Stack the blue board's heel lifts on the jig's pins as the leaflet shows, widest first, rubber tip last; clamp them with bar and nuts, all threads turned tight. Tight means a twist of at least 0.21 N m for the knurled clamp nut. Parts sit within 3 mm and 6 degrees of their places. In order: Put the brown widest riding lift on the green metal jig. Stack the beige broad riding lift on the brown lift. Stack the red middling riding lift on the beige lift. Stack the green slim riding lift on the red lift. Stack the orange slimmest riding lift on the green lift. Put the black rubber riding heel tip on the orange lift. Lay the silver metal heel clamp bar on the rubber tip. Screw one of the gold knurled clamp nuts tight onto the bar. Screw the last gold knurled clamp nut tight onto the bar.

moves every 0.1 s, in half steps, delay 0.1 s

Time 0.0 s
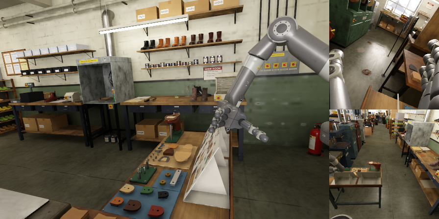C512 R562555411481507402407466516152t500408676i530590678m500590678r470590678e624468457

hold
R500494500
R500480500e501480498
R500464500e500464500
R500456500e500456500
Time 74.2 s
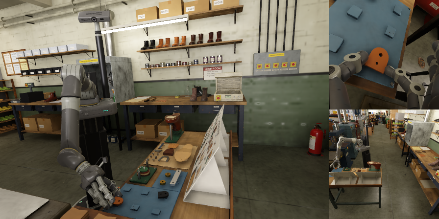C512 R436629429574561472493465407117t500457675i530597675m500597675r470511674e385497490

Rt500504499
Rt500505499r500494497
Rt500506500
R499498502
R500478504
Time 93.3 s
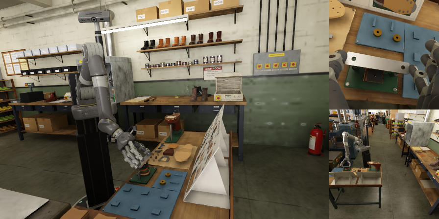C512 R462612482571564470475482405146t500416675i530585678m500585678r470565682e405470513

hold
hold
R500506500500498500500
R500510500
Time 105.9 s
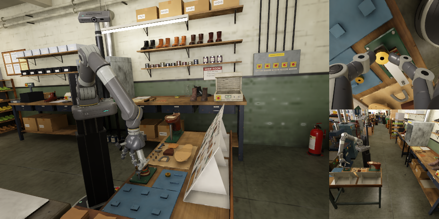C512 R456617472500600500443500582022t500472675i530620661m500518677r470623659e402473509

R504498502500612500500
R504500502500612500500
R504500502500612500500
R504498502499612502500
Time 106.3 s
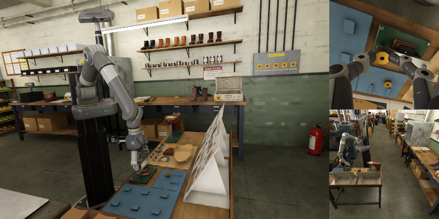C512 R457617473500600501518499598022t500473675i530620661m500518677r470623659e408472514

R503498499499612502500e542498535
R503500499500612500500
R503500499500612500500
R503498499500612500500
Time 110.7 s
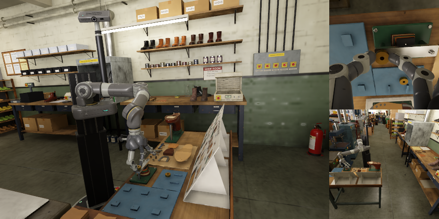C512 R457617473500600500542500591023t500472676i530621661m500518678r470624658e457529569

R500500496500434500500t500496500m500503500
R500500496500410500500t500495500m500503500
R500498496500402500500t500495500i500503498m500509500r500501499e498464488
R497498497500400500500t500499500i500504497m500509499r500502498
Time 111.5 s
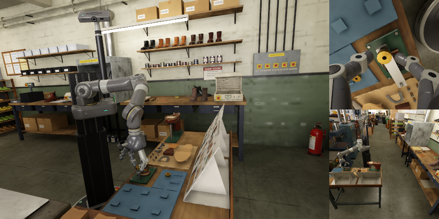C512 R457617472500600500428500569041t500468676i530623658m500531677r470622660e456515565

R500500500500396500500r500504496
R500498500500396500500m500499500e489460480
R500498500500394500500
R500500500500394500500
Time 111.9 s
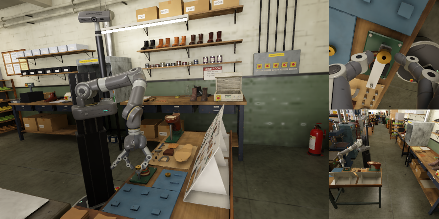C512 R457617472500600500400500496039t500468676i530625657m500530678r470622659e454505561

R500500500500394500500r500503497e484460476
R500500500500392500500
R500498500500392500500
R500498500500390500500e478460471
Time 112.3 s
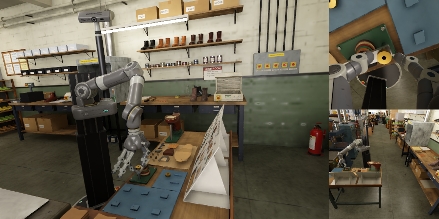C512 R457617472500600500436500423038t500468676i530625657m500530678r470621660e450496556

R498498499500390500500r500505496
R500500500500390500500r500503497
R500500500500390500500r500503497
R500498500500390500500e472470469
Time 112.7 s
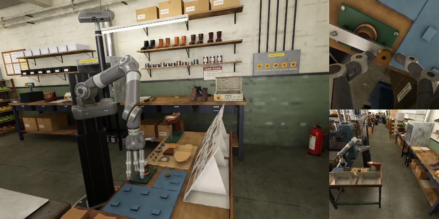C512 R457617472501600500516500401038t500468676i530625657m500530678r470624658e444487548

R500498500499388502500
R499500502499390502500
R500500500502392501500
R498500499502390501500e469480465
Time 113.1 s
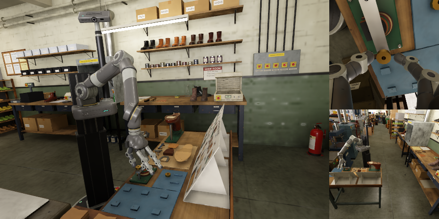C512 R457617472500600500585500447038t500468676i530625657m500530678r470625657e437480541

R498500499500390500500
R499498502500390500500
R500498500500390500500e467484466
R501500498500390500500
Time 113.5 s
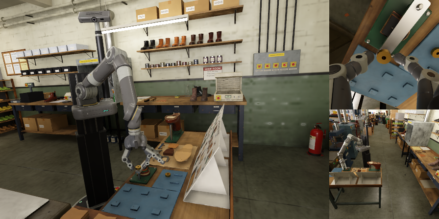C512 R457617472500600500596500529038t500468676i530625657m500530678r470625657e430475533

R500500500500390500500
R500500500500390500500e468492469
R498498499500390500500
R500500500502390501500
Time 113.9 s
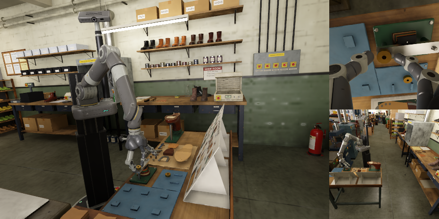C512 R457617472500600500540501591038t500468676i530625657m500530678r470625657e422473526

R500500500502400501500e472498473
R500500500501442498500
hold
R500500500500500500500
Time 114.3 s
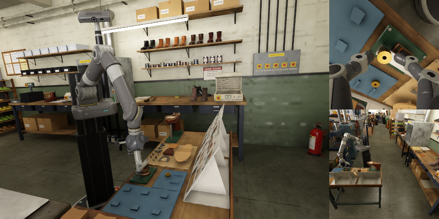C512 R457617472500600500473500596038t500468676i530625657m500530678r470625657e416472520

hold
Rt500507500m500492501
Rm500490499
Rm500489499
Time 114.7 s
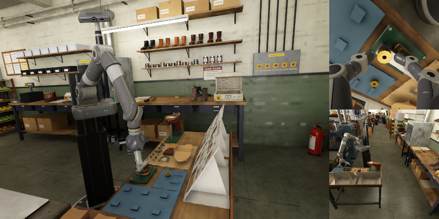C512 R457617472500600500473500596036t500469676i530625657m500528678r470625657e416472520

Rm500488497
Rm500487497
Rt500503500
Rt500505500
Rt500507500m500489496
Rt500508500
Rt500508499
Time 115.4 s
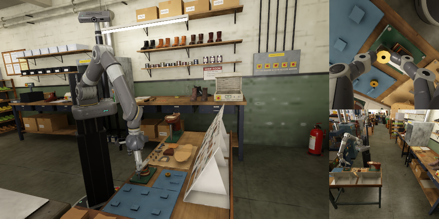C512 R457617472500600500473500596024t500475677i530625657m500522679r470625657e416472520

Rt500508497
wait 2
R500500500500548500500
R500500500500598500500
R500502500500614500500e538506534
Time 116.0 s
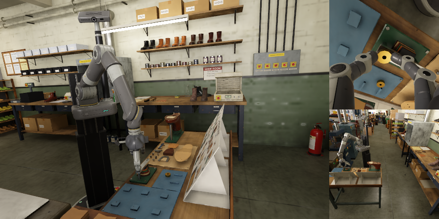C512 R457617472500600500498500600024t500476676i530625657m500523679r470625657e418472521

R500500500500614500500
R500500500500614500500
R500500500500614500500e536512537
R499500502500612500500
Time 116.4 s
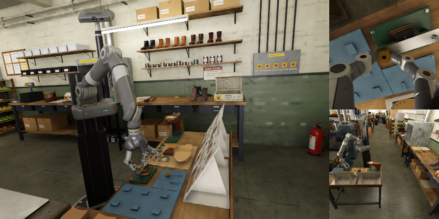C512 R457617472500600500583500556024t500476676i530625657m500522679r470625657e427474530

R499502502499612502500
R500502500500614500500
R500500500500614500500e538524538
R499500502500612500500
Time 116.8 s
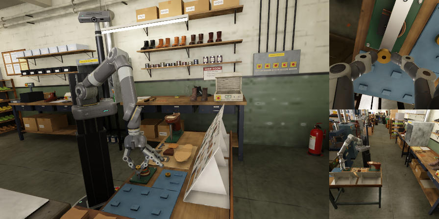C512 R457617472500600500598500483024t500476676i530625657m500522678r470625657e433477536

R500500500500612500500
R500500500500612500500e534532536
R500502500500612500500
R500500500500614500500
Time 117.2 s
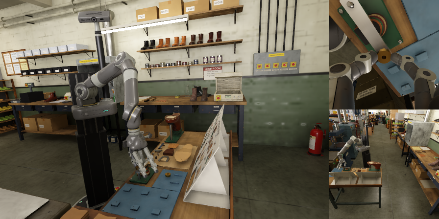C512 R457617472500600500550500413024t500475676i530625657m500522678r470625657e441483544

R500500500500614500500e530538537
R500502500500610500500
R502500501500608500500
R500500500500608500500e523540532
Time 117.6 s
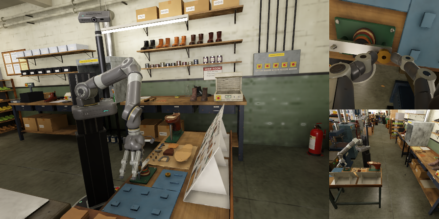C512 R457617472500600500466500406024t500475676i530625657m500522678r470625657e447491552

R500502500500608500500
R500502500500608500500
R500500500500606500500e519548528
R500500500500606500500
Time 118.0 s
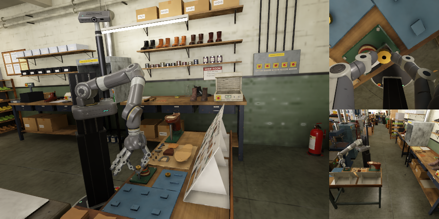C512 R457617472500600500404500472024t500475676i530625657m500522678r470625657e453503560

R500502500500604500500
R500502500500602500500
R500500500500602500500e510544517
R500500500500604500500
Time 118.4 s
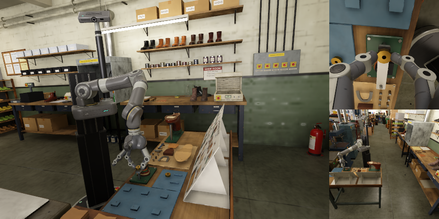C512 R457617472500600500408500540024t500475676i530625657m500522678r470625657e455510563

R500502500500604500500
R500502500500602500500e505546513
R500500500500602500500
R500500500500604500500
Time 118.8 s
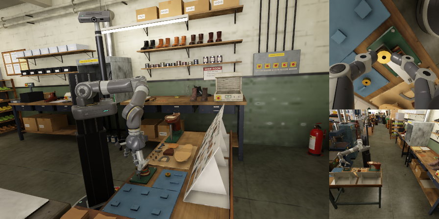C512 R457617472500600500474500597024t500475676i530625657m500522678r470625657e457522567

R498500499500602500500
R498502499500602500500e500544504
R500502500500572500500
R500500500500528500500
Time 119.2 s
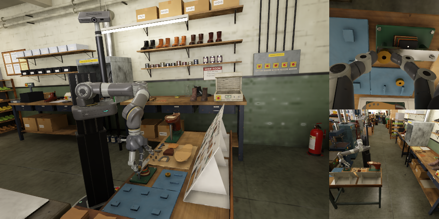C512 R457617472499600500539500592024t500476676i530625657m500522678r470625657e457529569

hold
hold
Rt500500499m500492498
R500500500500494500500t500500499m500498500
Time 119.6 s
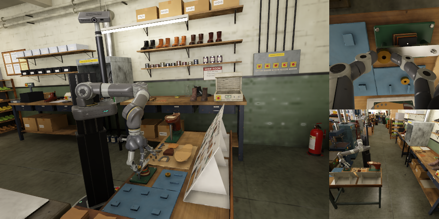C512 R457617472499600500544500590024t500475676i530625657m500522678r470625657e457530569

R500500500500480500500t500499500m500501500
R498500499500462500500t500499500m500503500
R498498499500434500500t500497500m500504500e500476496
R500498500500410500500t500495500m500506500
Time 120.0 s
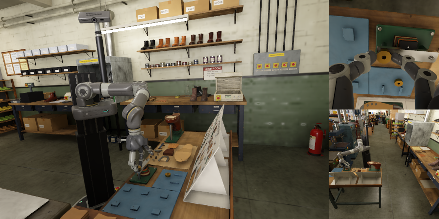C512 R457617472499600500524500597027t500474676i530625657m500524679r470625657e457528568

R500498500500400500500t500495500
R498500499500398500500e498464490
R498498499500396500500
R500500500500394500500
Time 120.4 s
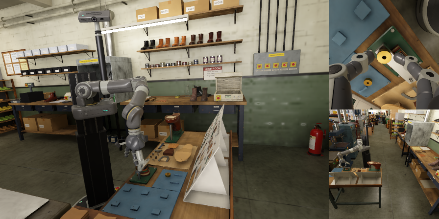C512 R457617471500600500449500586037t500469676i530625657m500529679r470625657e457520567

R502498501500396500500e494460484
R500498500500396500500
R500500500500396500500
R500500500500396500500
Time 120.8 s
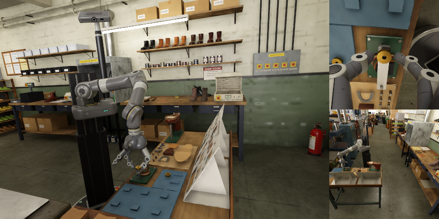C512 R457617472500600500402500522038t500468676i530625657m500529679r470625657e455510563

R500498500500396500500e488460482
R499498502500396500500
R497500501500396500500
R500500500500394500500e482460475
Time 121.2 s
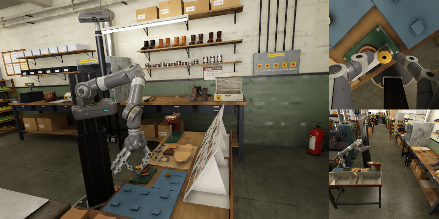C512 R457617472500600500423500437038t500468676i530625657m500529679r470625657e451498557

R500498500500392500500
R500498500500390500500
R498498499500390500500e476462470
R498500499500392500500
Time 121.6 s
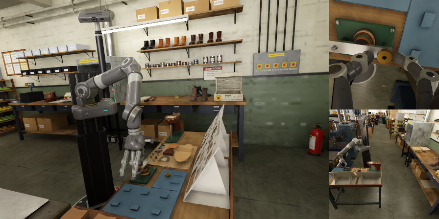C512 R457617472500600500486500401038t500468676i530625657m500529679r470625657e447491552

R500500500500392500500
R500498500500390500500
R500498500500390500500e472472469
R500500500500392500500
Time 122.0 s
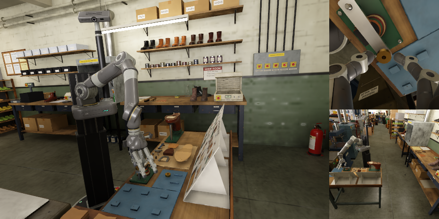C512 R457617472500600500572500431038t500468676i530625657m500529679r470625657e439481543

R500500500500392500500
R498500499500392500500
R498498499500390500500e469482470
R500498500500392500500
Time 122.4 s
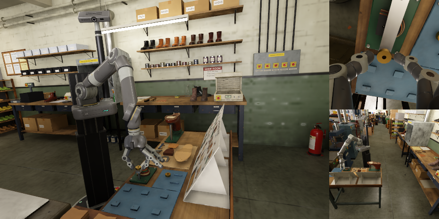C512 R457617472500600500600500509038t500468676i530625657m500529679r470625657e432476535

R502500501499392502500
R500500500500390500500
R498500499500392500500e468488467
R498500499500392500500
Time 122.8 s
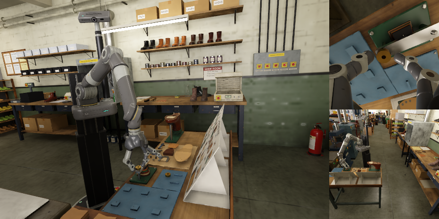C512 R457617472500600500568500574038t500468676i530625657m500529679r470625657e426474530

R502500501500390500500
R500500500500392500500e469496471
R498498499500408500500
R500500500500452500500
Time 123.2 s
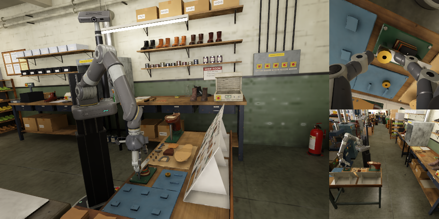C512 R457617472500600500491500600038t500468676i530625657m500529679r470625657e419472523

hold
hold
hold
Rt500507500m500492501
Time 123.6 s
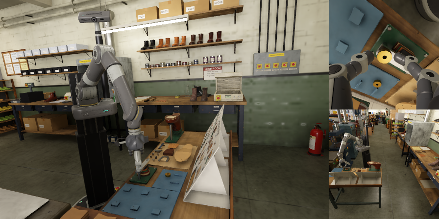C512 R457617472500600499479500598038t500468676i530625657m500529679r470625657e417472521

Rm500488498
Rm500488498
Rm500486496
R500498500t500503499m500485495
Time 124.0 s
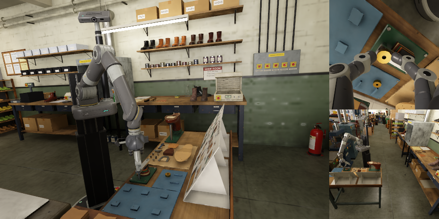C512 R457617472500600500479500598026t500474676i530625657m500523679r470625657e417472521

Rt500504499
Rt500506498
Rt500508497
Rt500510497
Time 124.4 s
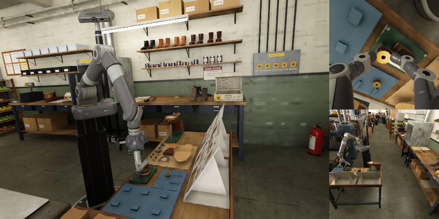C512 R457617472500600500479500598025t500474676i530625657m500522679r470625657e417472521

Rt500511496
hold
hold
R500498500500546500500
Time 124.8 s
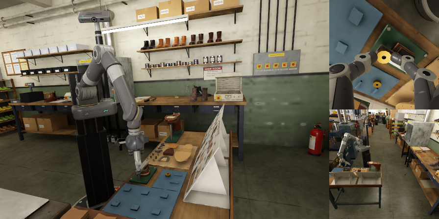C512 R457617472500600500479500598024t500475676i530625657m500522679r470625657e417472521

R500498500500594500500
R500498500500610500500e536506533
R500498500500612500500
R500498500500610500500
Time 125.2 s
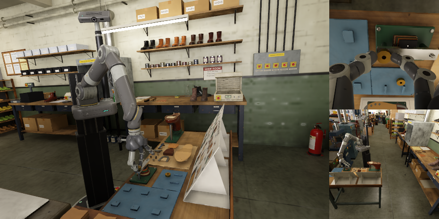C512 R457617472500600500545500589024t500475676i530625657m500522679r470625657e422473525

R500498500500610500500e535512535
R500498500500610500500
R500498500499610502500
R500498500500610500500e536520537
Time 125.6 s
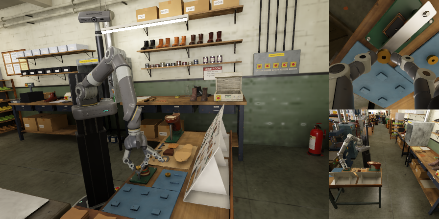C512 R457617472500600501597500524024t500475676i530625657m500522679r470625657e430475533

R500498500500610500500
R499498502500610500500t500501500
R500500500500610500500t500501501
R500500500499610502500e536530539
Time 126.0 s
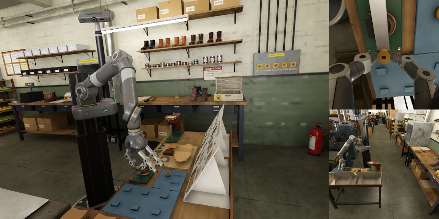C512 R457617471501600501575500434025t500473676i530625657m500521678r470625657e439481542

R497500501499610502500t500504500
R498500504500610500500t500507498e531534539
R498500504500610500500t500509497
R498500504500610500500
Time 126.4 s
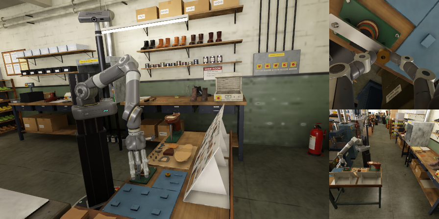C512 R457617471500600500510500401025t500473677i530625657m500521678r470625657e444487548

R499500502500610500500e525540532
R499500502500608500500
R501500503500606500500t500502499
R501500503500606500500e521546528
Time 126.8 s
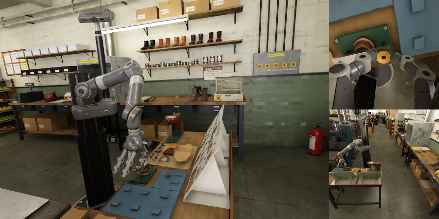C512 R457617472500600500433500426024t500474676i530625657m500522679r470625657e450496555

R502500501500606500500t500503498
R502500501500604500500t500505497
R502500501500604500500t500507497
R502500501500604500500t500509497e512546523
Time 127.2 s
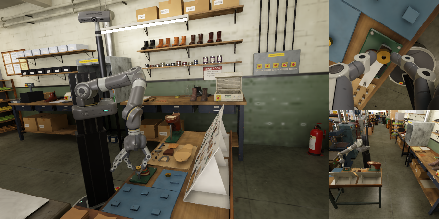C512 R457617472500600500400500508025t500474675i530625657m500522678r470625657e454507562

R502500501500604500500
R502500501500604500500
R500500500500602500500e506542516
R500500500500600500500
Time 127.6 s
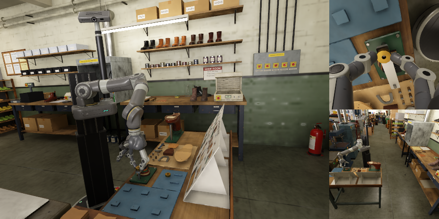C512 R457617472500600500429500571024t500475675i530625657m500522679r470625657e456515565

R500500500500600500500
R501500498500602500500t500501501e504542510
R501500498500602500500
R498500499500592500500t500502501
